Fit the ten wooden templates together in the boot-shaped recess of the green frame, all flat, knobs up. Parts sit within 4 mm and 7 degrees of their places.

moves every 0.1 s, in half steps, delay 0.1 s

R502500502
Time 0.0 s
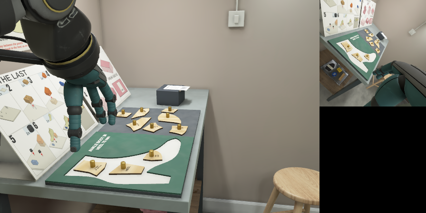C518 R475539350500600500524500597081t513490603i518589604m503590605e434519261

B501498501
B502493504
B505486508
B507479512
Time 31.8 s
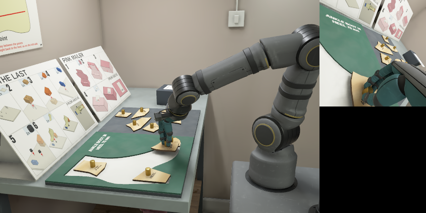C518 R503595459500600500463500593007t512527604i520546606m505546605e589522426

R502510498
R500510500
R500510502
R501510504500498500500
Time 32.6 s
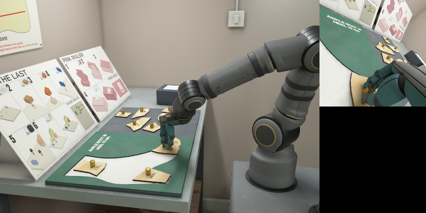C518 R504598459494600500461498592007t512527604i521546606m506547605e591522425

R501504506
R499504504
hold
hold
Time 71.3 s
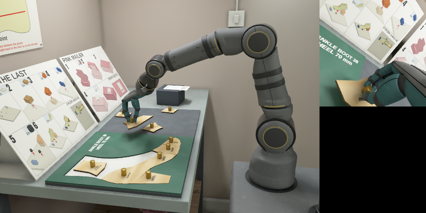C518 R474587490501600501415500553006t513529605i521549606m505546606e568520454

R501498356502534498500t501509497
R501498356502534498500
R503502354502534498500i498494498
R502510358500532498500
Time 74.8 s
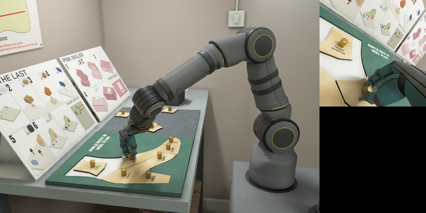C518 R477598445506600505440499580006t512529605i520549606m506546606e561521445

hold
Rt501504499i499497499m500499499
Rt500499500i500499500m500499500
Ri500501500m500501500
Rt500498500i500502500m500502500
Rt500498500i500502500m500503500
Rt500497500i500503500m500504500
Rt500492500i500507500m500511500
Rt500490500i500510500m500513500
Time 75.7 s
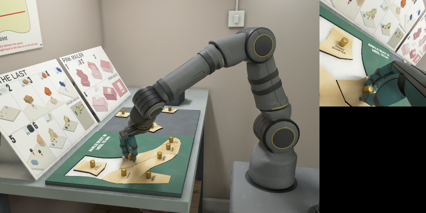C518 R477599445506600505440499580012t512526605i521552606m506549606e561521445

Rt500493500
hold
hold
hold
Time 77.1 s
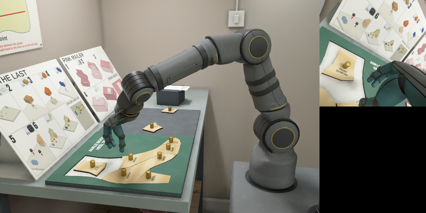C518 R465589441504600504428500569032t512517605i521562606m506562606e558522445

R417516473493466507500
R440526481495474505500
R463526490495484503500
R481518495
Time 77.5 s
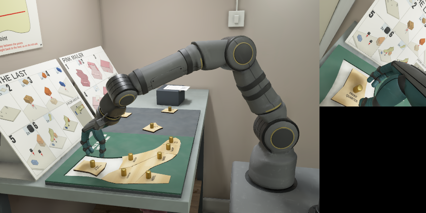C518 R452592436501600501416500555032t512517605i521562606m506562606e549527446

hold
hold
hold
hold
R502510502500500502500t501507500i499493500m500494500
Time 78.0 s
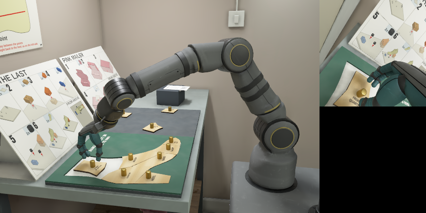C518 R451593436500600500415500553032t512517605i521562606m506562606e547528446

R502520500
R502526500t500507499i500493499m500494499
R500524502t500506499i500492499m500493499
R500518502t500504500
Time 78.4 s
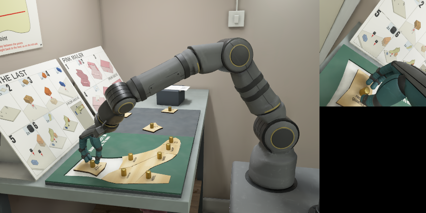C518 R451596436500600500415500553019t513524604i520555605m506556605e547528446

Ri500495500m500495500
Rt500503500i500495500m500495500
Rt500505500i500501500m500495500
R500500502t500501500i500501500m500495500
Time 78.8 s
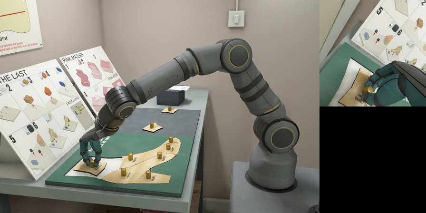C518 R451598436500600500415500553010t513527605i520549606m506549605e547528445

Rm500497500
Rt500505498i499496499m500499499
Rt500508498i499495499m500498499
Rt500506498m500500499
R500498502m500499499
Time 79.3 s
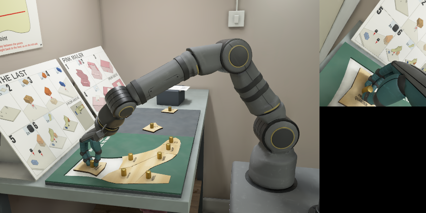C518 R451598436500600500415500553008t513528605i520549606m506547605e547528445

R500488502m499498499
R502476502t501506499
R506456503500496500500
R513440508500492500500m500498499
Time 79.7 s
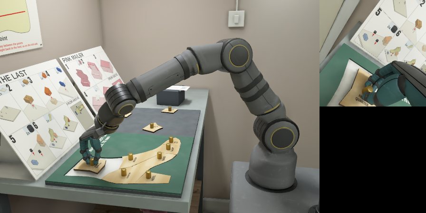C518 R451597436500600500415500553007t512528604i520549606m505547605e547528446

R531444520500482500500t501506498i499495499
R549462531500474500500
R555496534500472500500
R547524531500476500500t501507498i499495498
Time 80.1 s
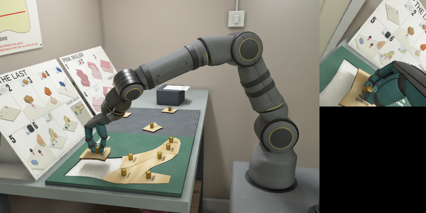C518 R456589439499600500410499544007t512529604i520549606m505547605e554524447

R529538519500484498500m500498499
R515536509t501508498i499495498
R506524503
R502512502
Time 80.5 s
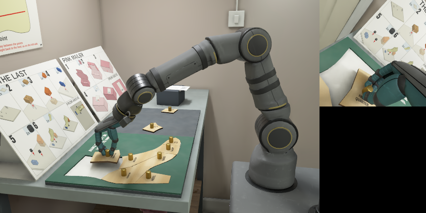C518 R461594442500600500407500536007t512529604i520549606m505547605e560522449

hold
hold
hold
R502502502495508507500
R504504503490516512500
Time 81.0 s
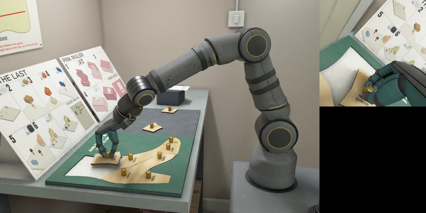C518 R461595442500600500406500535007t512529604i520549606m505547605e559522449

R504504503492516513500
R504506503
R502508500
R500508502
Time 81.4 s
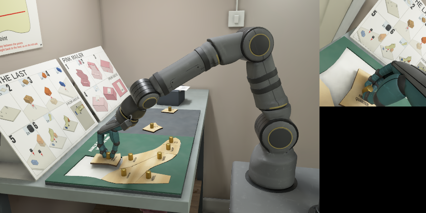C518 R461596442494600497409496542007t512529604i520549606m505547605e561521448

R500508502
R500510502
R502508502500498500500
R503506505
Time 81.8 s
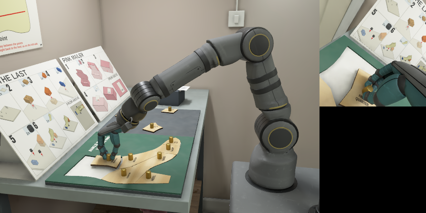C518 R461597442493600496410496543007t512529604i520549606m505547605e561521448

R505502505498496500500
R505502505
R503502505
R502504502
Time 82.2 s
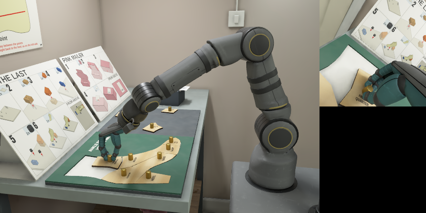C518 R462598442494600496409496541007t512529604i520549606m505547605e561521448

hold
hold
Ri499494498
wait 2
Rt501504499i499497499m500499500
Rt500499500i499500500m500499500
R500500502i500501500m500501500
Rt500498500i500502500m500502500
Rt500498500i500502500m500503500
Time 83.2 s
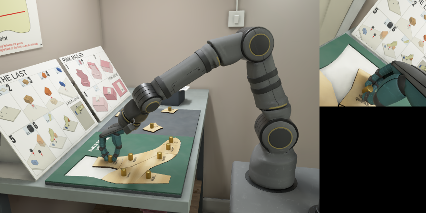C518 R462598442494600496409496541009t512528605i520551606m505548605e561521448

Rt500497500i500503500m500503500
Rt500492500i500508500m500509500
Rt501491500i500510499m500511500
hold
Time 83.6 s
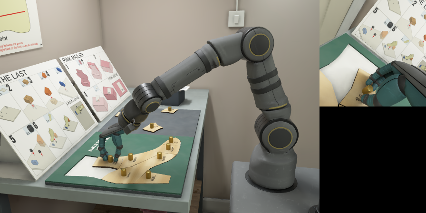C518 R462599442494600496409496541020t512522605i520556606m505554605e561521448

Ri500504500
Ri500501500m500502500
hold
R500490502
R502470502
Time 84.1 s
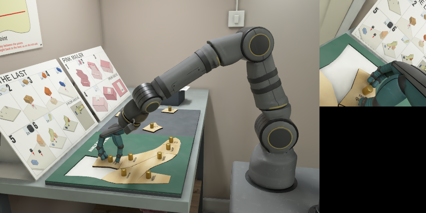C518 R462599442494600496409496541032t513517605i520562605m505561605e561521448

R507454519500496500500
R518448548502492500500
R531456580502486498500
R541468605502482498500
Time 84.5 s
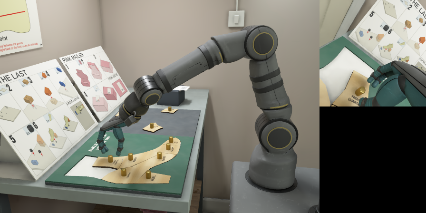C518 R463593445494600496408496539032t513517605i520561605m505561605e565520449

R548480620500480498500
R549490626500480498500
R550496631502480498500
R550498631502478498500
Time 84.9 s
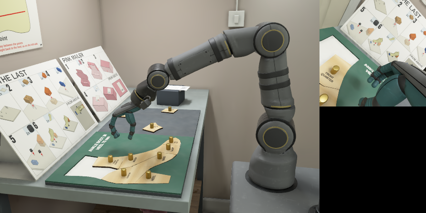C518 R471589463495600496405497530032t513517605i520561605m505561605e573519449

R551498629502478498500
R551498629502478498500
R551500629502478498500
R551500629502478498500
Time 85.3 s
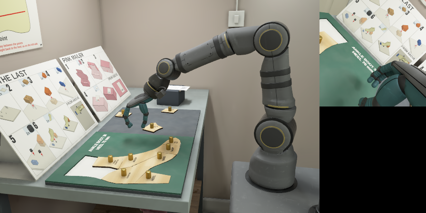C518 R480589483497600496402497518032t513517605i520561605m505561605e575518451

R551500629502478498500
R551500629502478498500
R551500629502478498500
R550500631502478498500
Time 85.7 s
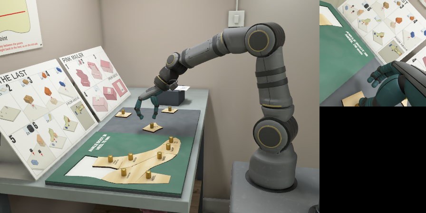C518 R488589504498600497400498506032t513517605i520561605m505561605e571519457

R551500629504478499500
R551500629504478499500
R551502629502478498500
R551504629502478498500
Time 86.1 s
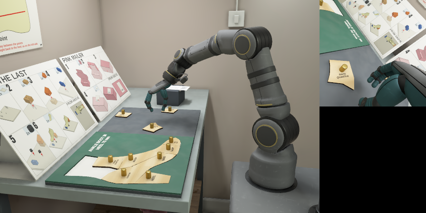C518 R497588525499600498400499494032t513517605i520561605m505561605e566523468

R550508622502480498500
R546514611502482500500
R537520590502486500500
R527526566502490500500
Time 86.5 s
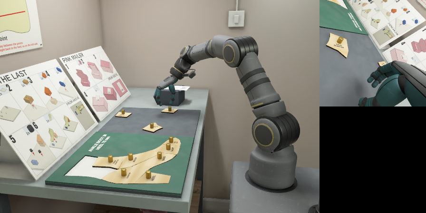C518 R505589545500600499402500482032t513517605i520561605m505561605e562532483

R515524539
hold
R503506509
hold
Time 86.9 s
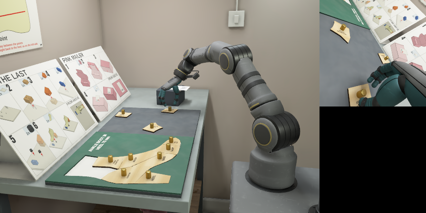C518 R509593554500600500403500477032t513517605i520561605m505561605e561538490

hold
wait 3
R498500498
hold
hold
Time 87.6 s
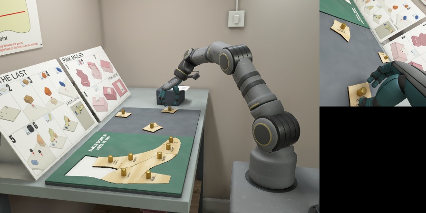C518 R509593554500600500403500478032t513517605i520561605m505561605e561538490

hold
R498510498500498500500t500503500i500498500m500497500
R498520498t500506500i500495500m500495500
R498526498
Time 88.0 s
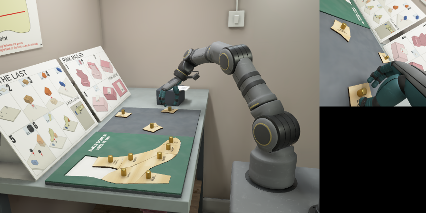C518 R509594554500600500403500477029t513518605i520561605m505560605e561538490

R498524498t500505500i500495500m500495500
R500516500t500504500i500495500m500495500
R500510500t500504500i500495500m500495500
Rt500504500i500495500m500495500
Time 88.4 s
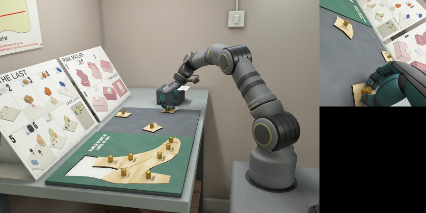C518 R509598553500600500403500477017t513524605i520554605m505554605e561538490

Rt500504500i500495500m500495500
Rt499504500i500495500m500495500
Rt499505500i500495500m500495500
Rt500501500i500499500m500499500
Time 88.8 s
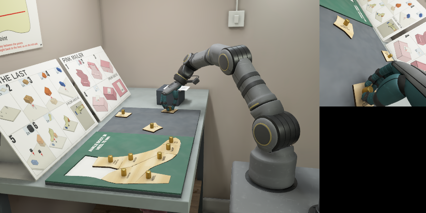C518 R509598553500600500403500477009t513528605i520550606m505549605e561538491

Rt501505498i499498499m500499499
Rt501509497i499496498m500497498
R500498500
R498488500t501509497i499495498m500496498
R498474498
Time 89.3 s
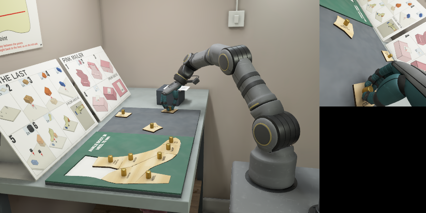C518 R509598553500600500403500477007t513529604i520549605m505548605e561538491

R490458486500504500500
R481446468500512500500t501508498
R462448437500522500500
R447458408500534500500
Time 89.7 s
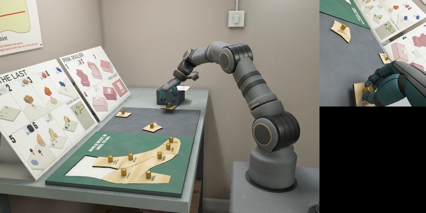C518 R508593552500600500402500479007t513529604i520549605m505548605e561536488

R434474387500540500500
R430486378500544500500
R429494374500544500500
R429496374500546500500
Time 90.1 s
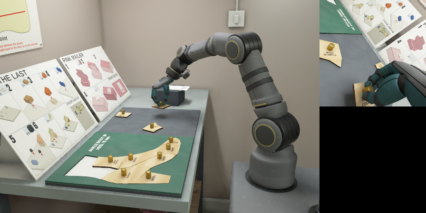C518 R498588536500600500400500499007t513529605i520549605m505548605e563526473

R429498374500546500500
R427498374500546500500
R427498374500544500500
R427498374500544502500
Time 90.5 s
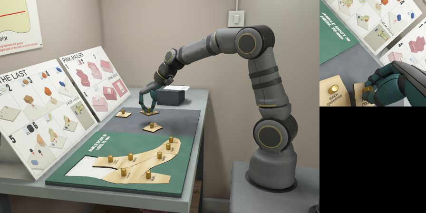C518 R488587518501600500402501522007t513529605i520549605m505548605e567521460

R427498374500546502500
R427498374500546502500
R426498375502546502500
R426498375502546502500
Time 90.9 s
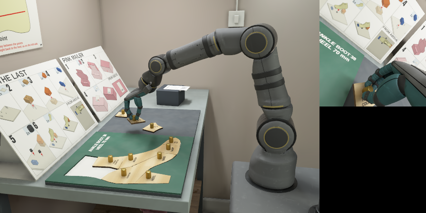C518 R474587495501600500412501548007t513529605i520549605m505548605e567520454

R426498375502548502500
R426498375502548502500
R426498375502548502500
R426500375500548500500
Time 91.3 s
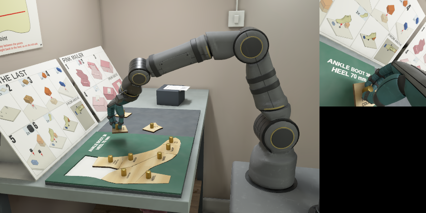C518 R462587474501600500428500569007t513529605i520549605m505548605e558522449

R426504375500546500500
R430512378500544500500
R440522392500540502500
R452532413500532502500
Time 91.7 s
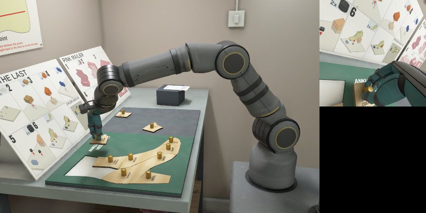C518 R449588454501600500448500586007t513529605i520549605m505548605e542532440

R469536444500520502500
R483536471
R493524491500504500500
hold
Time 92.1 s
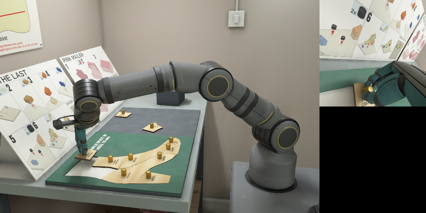C518 R443593443501600500461500592007t513529605i520549605m505548605e533543434

R500504502
R500500502
hold
hold
R500502500500494500500
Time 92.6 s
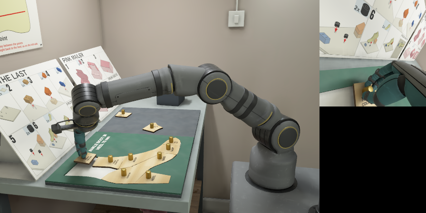C518 R442595443501600500462500592007t513529605i520549605m505548605e532544434

R500504498498488500500
R500506498
R500508500
R500510500
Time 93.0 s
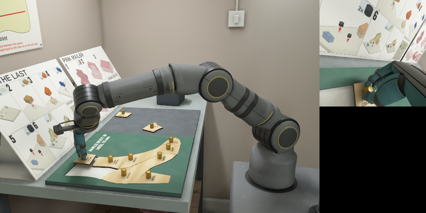C518 R442596442501600500457501590007t513529605i520549605m505548605e533543434

R500510502
R503508509
R504504515
R503502517
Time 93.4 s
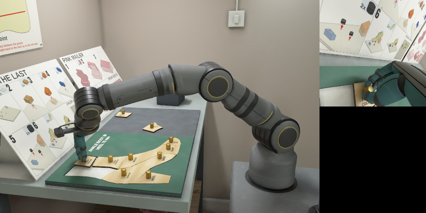C518 R443597442501600500457501590007t513529605i520549605m505548605e533542434

R502500514
R502502511
R501504506
hold
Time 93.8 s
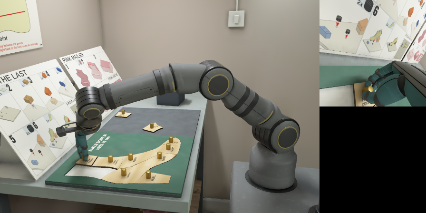C518 R443598444501600500457501590007t513529605i520549605m505548605e533542435

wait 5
R502498502
hold
hold
hold
Rt501507498i499496499m500497499
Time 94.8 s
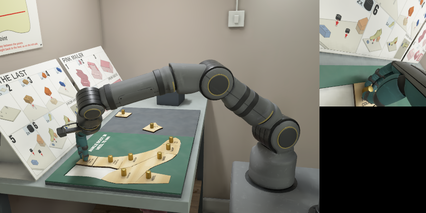C518 R443598445501600500457501590007t513529605i520549605m505548605e533541435

Rt500502500i500499500m500499500
Rt500499500i500501500m500501500
Rt500499500i500501500m500501500
Rt500498500i500502500m500502500
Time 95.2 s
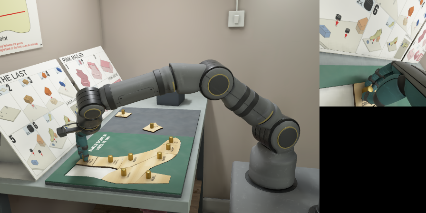C518 R443598445501600500457501590009t513528605i521550606m506549605e533541435

Rt500498500i500502500m500503500
Rt500495500i500505500m500507500
Rt500490500i500510500m500511500
hold
Rt500494500
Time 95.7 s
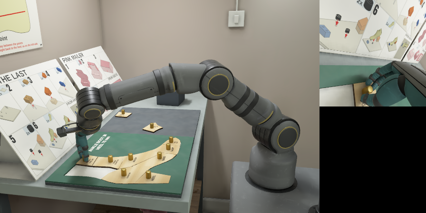C518 R443598445501600500457501590020t513523605i521556606m506556605e533541435

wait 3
Ri499500500
R502496502
R501480504
R502460513
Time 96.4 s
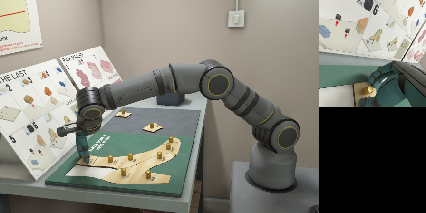C518 R443598445501600500457501590032t513517605i520561606m506561605e533541435

R505450541500498500500
R509450575500494500500
R516464608500492500500
R518476629500492502500
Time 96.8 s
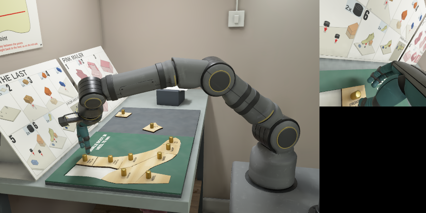C518 R444592450501600500456501590032t513517605i520561606m506561605e535539438

R520488640500492502500
R522494644500492500500
R521496646500492500500
R521498646500492500500
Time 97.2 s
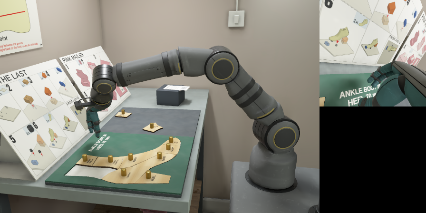C518 R447589471500600499452501588032t513517605i520561606m506561605e540533445

R521498646500492500500
R521500646500490500500
R521500646502490502500
R521500646502490502500
